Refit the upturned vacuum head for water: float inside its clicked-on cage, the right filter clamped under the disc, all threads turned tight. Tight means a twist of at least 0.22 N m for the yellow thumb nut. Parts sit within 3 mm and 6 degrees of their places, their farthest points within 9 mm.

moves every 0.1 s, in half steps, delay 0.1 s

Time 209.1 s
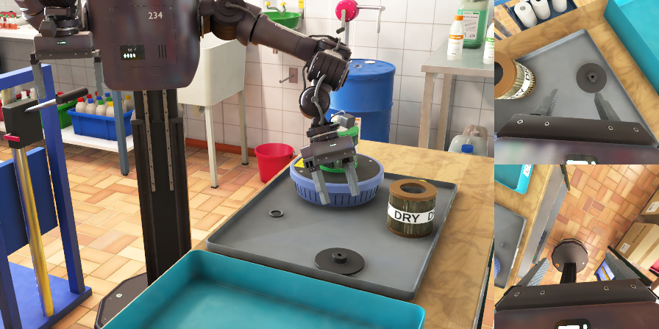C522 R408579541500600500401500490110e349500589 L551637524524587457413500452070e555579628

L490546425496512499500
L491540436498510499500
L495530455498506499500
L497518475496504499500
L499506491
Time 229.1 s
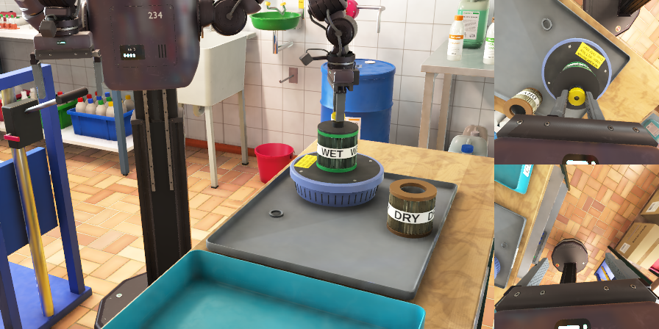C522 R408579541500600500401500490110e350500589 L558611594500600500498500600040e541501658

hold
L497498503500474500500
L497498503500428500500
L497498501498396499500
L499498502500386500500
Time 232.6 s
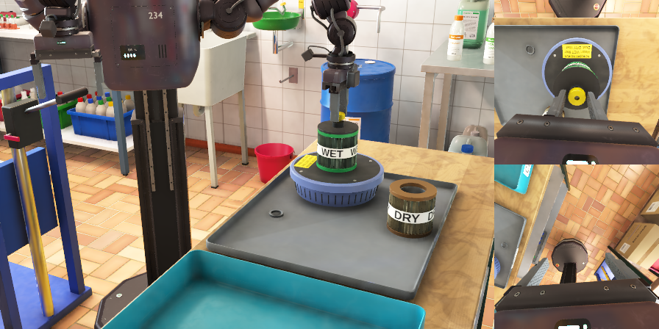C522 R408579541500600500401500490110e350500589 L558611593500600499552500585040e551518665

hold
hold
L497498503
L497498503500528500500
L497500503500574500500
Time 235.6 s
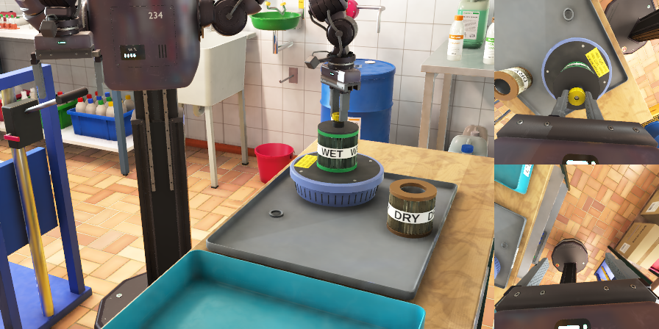C522 R408579541500600500401500490110e350500589 L558611594500600500469500595030e540501658

L497498503500542500500
hold
hold
L497498503500500500500
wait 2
L497498503500500500510
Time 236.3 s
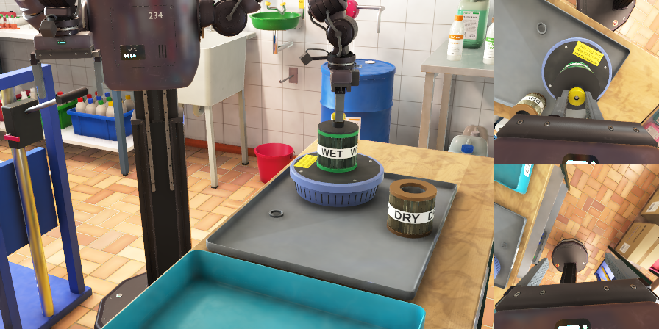C522 R408579541500600500401500490110e350500589 L558611594500600500510500600030e538499656

hold
hold
hold
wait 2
L497498501500472500500
L497498501500426500500
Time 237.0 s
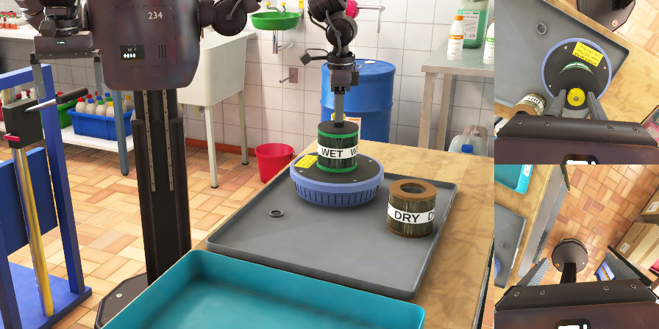C522 R408579541500600500401500490110e350500589 L558611594500600500510500600040e538499656

L499498502500396500500
L499498502500386500500
L497498501500382500500
L497498503500384500500
L497498503501384498500
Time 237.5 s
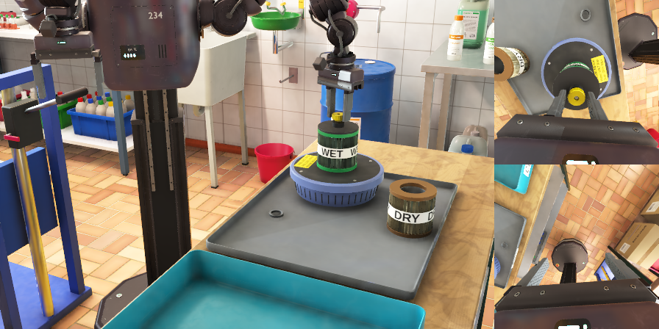C522 R408579541500600500401500490110e350500589 L558611594499600500426500567040e543505660

L497498501501384498500
L499500502500384500500
L499498502498384499500
L497498503500384500500
L497498503500384500500
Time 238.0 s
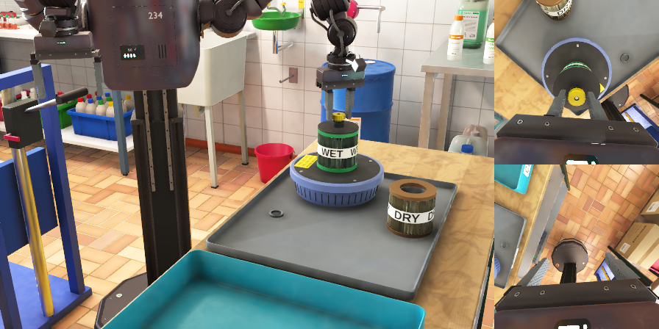C522 R408579541500600500401500490110e350500589 L558611594500600500407500463040e548513663

L499498502501384498500
L497498503500384500500e506508496
L497500503500384500500e500498494
L497498503500382500500
L497498501500384500500e502500494
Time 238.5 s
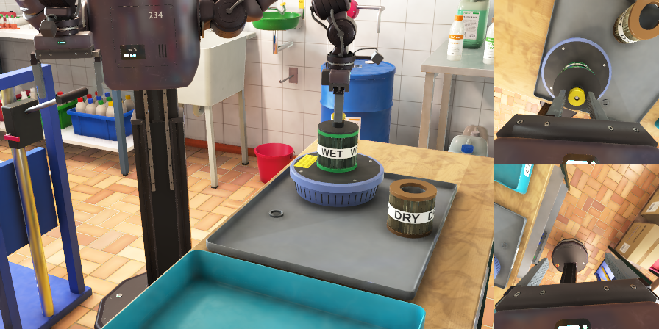C522 R408579541500600500401500490110e350500589 L558611594500600500493500400040e550517664

L499498502500384500500
L499498504500384500500e500500494
L497498503500384500500e499498493
L497498503500384500500
L497498501500384500500e502500494
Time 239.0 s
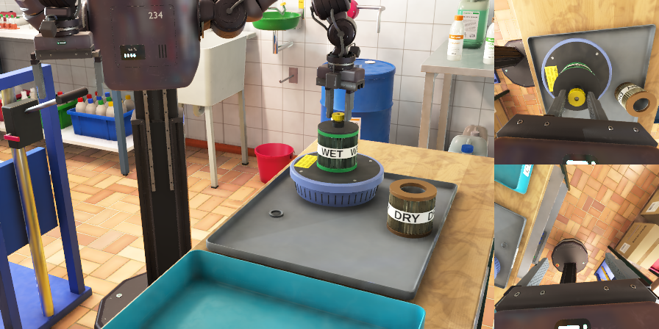C522 R408579541500600500401500490110e350500589 L558611594500600500586500450040e550517664

L499498502500382500500
L499498504500382500500e502502494
L497498501500384500500e499496493
L497498503500384500500
L497498503500410500488
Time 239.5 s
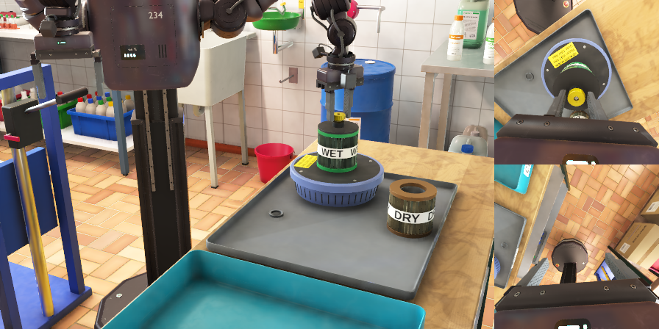C522 R408579541500600500401500490110e350500589 L558611594500600500583500556040e551517664

L499498502500458500500
hold
hold
hold
L497498503
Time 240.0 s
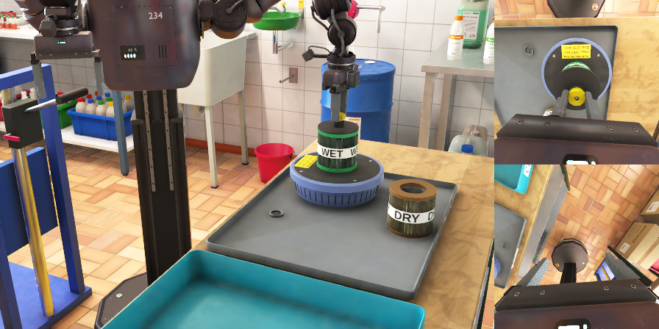C522 R408579541500600500401500490110e350500589 L558611594500600500554500584031e552519665

L497498503500528500500
L497500503500574500500e493482491
L497500503500606500500
L497502503500616500500
L497502503500618500500
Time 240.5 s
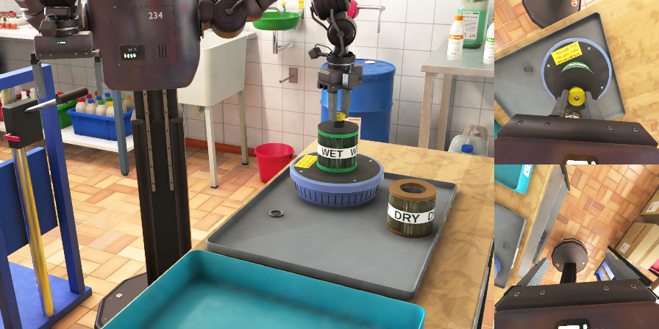C522 R408579541500600500401500490110e350500589 L558611594500600500587500550031e550516664

L499502504500618500500e487474488
L499502504500616500500
L499502504500616500500
L499502504500618500500e483472484
L499502504500618500500
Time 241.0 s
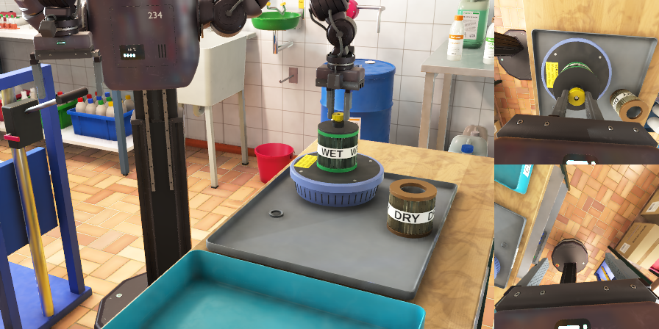C522 R408579541500600500401500490110e350500589 L558611594500600500582500443031e546509661

L499502504500616500500
L499502504500616500500e494492489
L499502504500616500500
L499502504500616500500e502502494
L499502504500616500500e506506496
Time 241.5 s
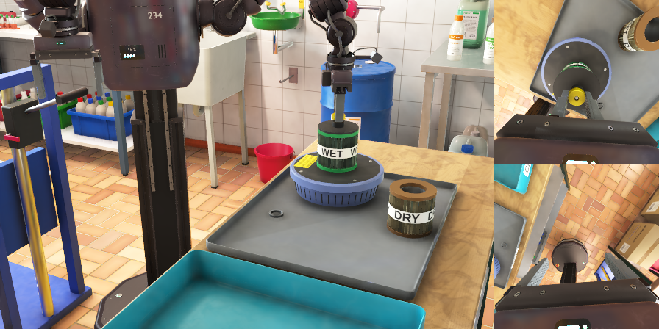C522 R408579541500600500401500490110e350500589 L558611594500600500485500401031e542503659

L499502504500618500500e508508497
L499502504501618498500e503502493
L499502504500616500500e505504493
L499502504500616500500e501500492
L497502503501618498500e504504495
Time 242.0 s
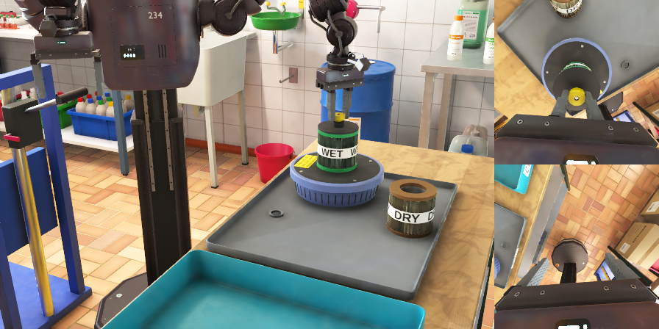C522 R408579541500600500401500490110e350500589 L558611594500600500404500471031e543504659

L497502503500618500500
L497502503500616500500e504502495
L497502503501616498500e510510497
L497500503500616500500e506506496
L497500503500618500500
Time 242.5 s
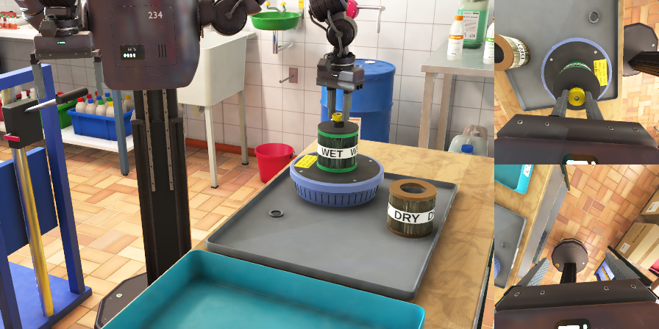C522 R408579541500600500401500490110e350500589 L558611594500600500432500573031e543504659

L497500503500618500500
L497498503500590500500
L497498503500542500500
hold
hold
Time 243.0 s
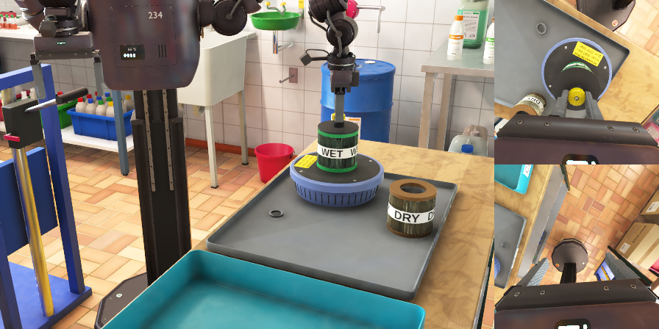C522 R408579541500600500401500490110e350500589 L558611594500600500511500599031e539500657

hold
L497498503500500500510
hold
hold
hold
hold
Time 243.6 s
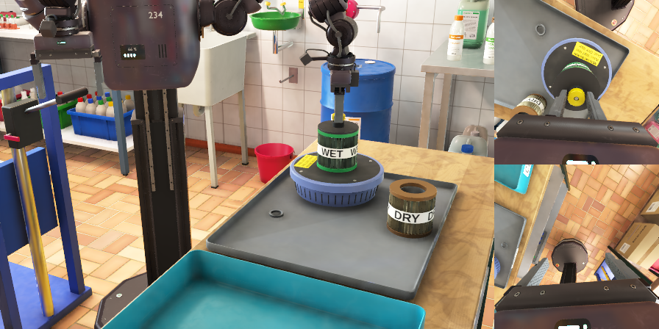C522 R408579541500600500401500490110e349500589 L558611594500600500512500599040e539500657

hold
L499498502500474500500
L499498502500432500500
L497498501500404500500
L497498501500396500500
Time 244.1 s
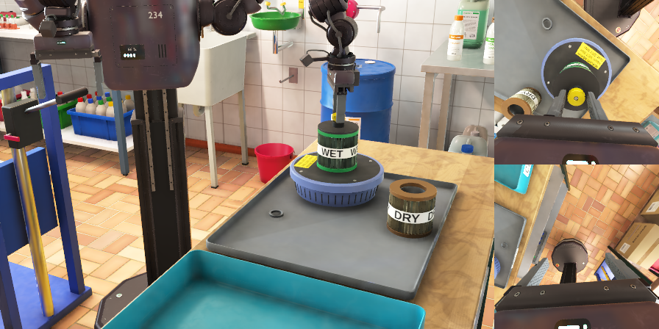C522 R408579541500600500401500490110e350500589 L558611594500600500487500599041e541502658

L497498501501394498500
L497498501501394498500
L497498503498396499500
L499498504498394499500
L499500504500394500500
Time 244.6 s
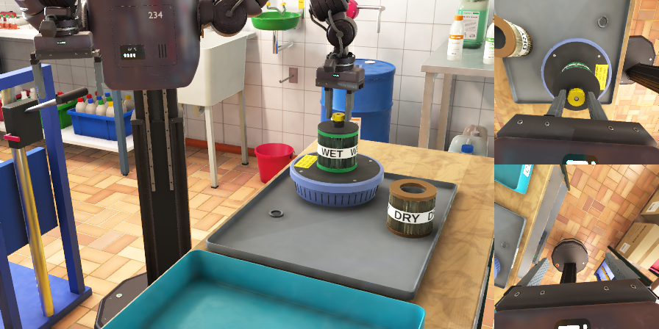C522 R408579541500600500401500490110e350500589 L558611594500600500409500542041e546509661

L497500501500396500500
L497498501500394500500
L499498502500394500500
L499498504500394500500
L497498503500394500500
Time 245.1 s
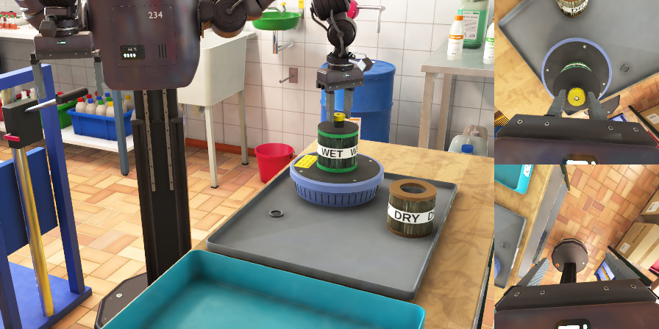C522 R408579541500600500401500490110e350500589 L558611594500600500417500445041e550515664

L497498503500396500500e501500492
L497498503500396500500
L497498501501394498500e506508496
L497498501500394500500e499498491
L499498504500418500483
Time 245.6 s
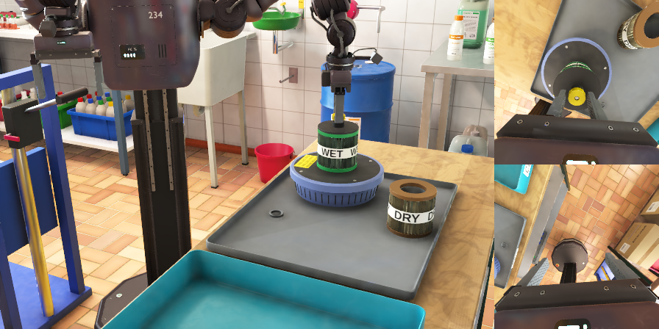C522 R408579541500600500401500490110e350500589 L558611594500600500503500400041e551518665

L499498504500462500500
hold
L497498501500500500500
hold
hold
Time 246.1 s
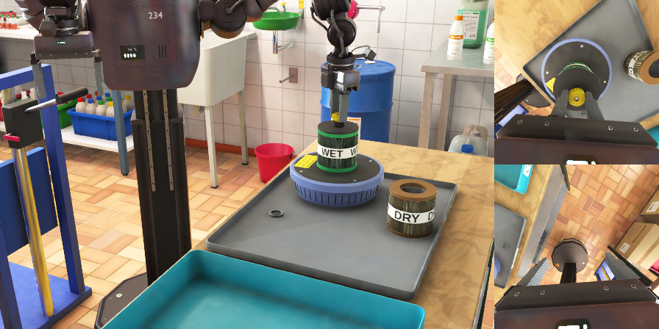C522 R408579541500600500401500490110e350500589 L558611594500600500539500408030e551517664

L497498503500524500500
L497498503500566500500
L497500503500594500500
L497500503500602500500e488474487
L499502504500604500500
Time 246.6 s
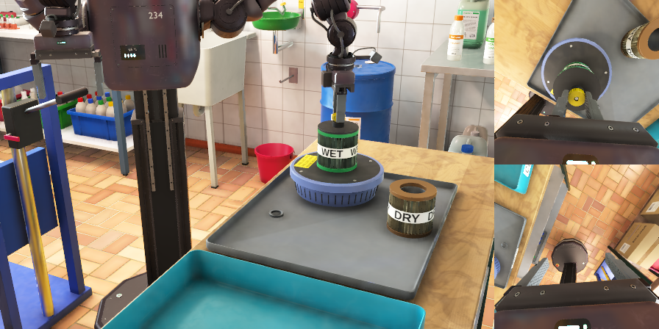C522 R408579541500600500401500490110e350500589 L558611594500600500497500400030e550515664

L499502504500604500500
L499504504500604500500
L499504504500604500500
L499506504500604500500
L499506504500604500500
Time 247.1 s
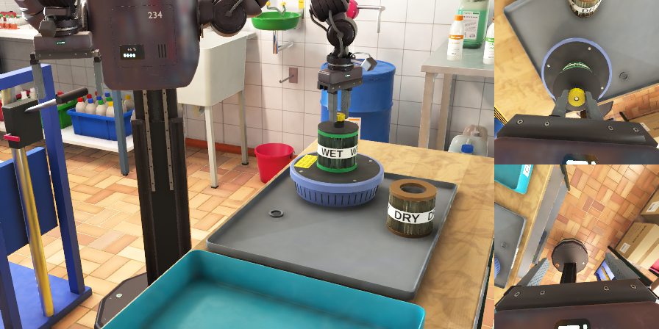C522 R408579541500600500401500490110e350500589 L558611594500600500414500448030e546508661

L499506504500604500500
L499506504500604500500e494490489
L499506504500592500500e500500494
L499506504500572500500
L499506504500546500500
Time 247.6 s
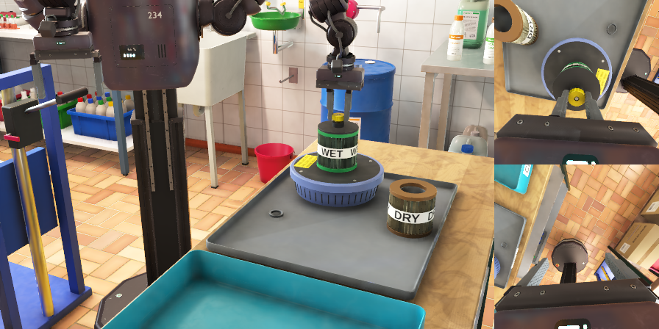C522 R408579541500600500401500490110e350500589 L558611594500600500408500540030e543504658

L499506504500522500500
hold
hold
L499498502500500500500
hold
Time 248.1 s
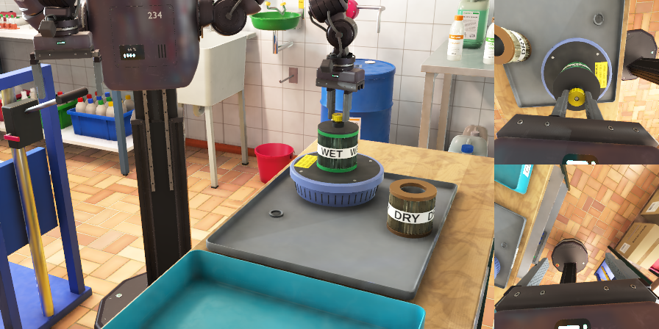C522 R408579541500600500401500490110e350500589 L558611594500600500419500558030e542503658

hold
hold
L499500502500498500520
hold
hold
L499498502500500500500
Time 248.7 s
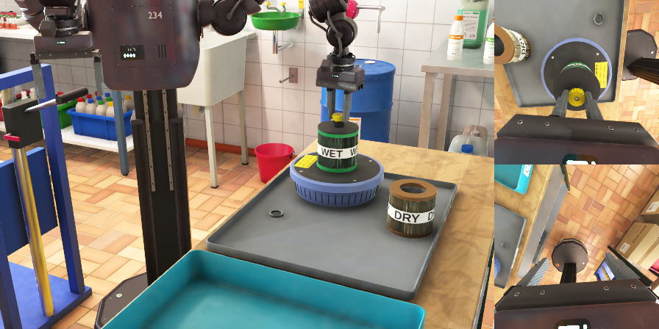C522 R408579541500600500401500490110e350500589 L558611594500600500419500558031e542503658

hold
hold
L497498503
hold
hold
hold
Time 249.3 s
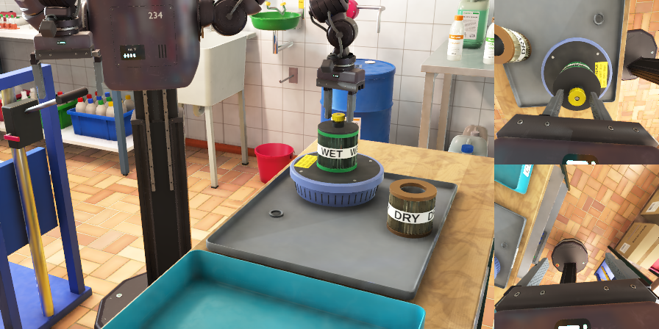C522 R408579541500600500401500490110e350500589 L558611594500600500419500558050e542503658

L497478503e501504509
L497454503e501506524
L496430505e501508530
L497418503e500508526
L499432502e502506516
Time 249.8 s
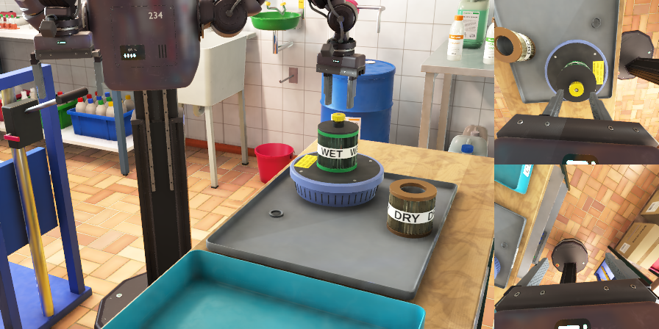C522 R408579541500600500401500490110e350500589 L558600594500600500419500558050e541504663

L499454502e499500504
L497476501e499496497
hold
hold
hold
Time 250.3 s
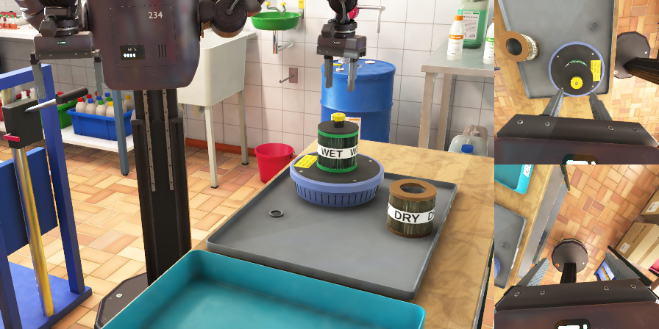C522 R408579541500600500401500490110e350500589 L558592594500600500419500558050e541504666

hold
hold
hold
hold
hold
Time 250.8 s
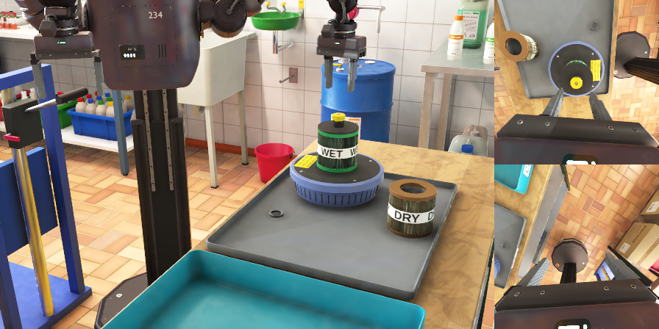C522 R408579541500600500401500490110e350500589 L558592594500600500419500558050e541504666

hold
hold
hold
hold
hold
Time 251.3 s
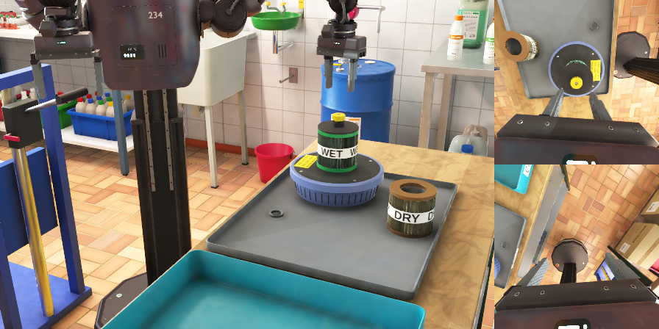C522 R408579541500600500401500490110e350500589 L558592594500600500419500558050e541504666

done
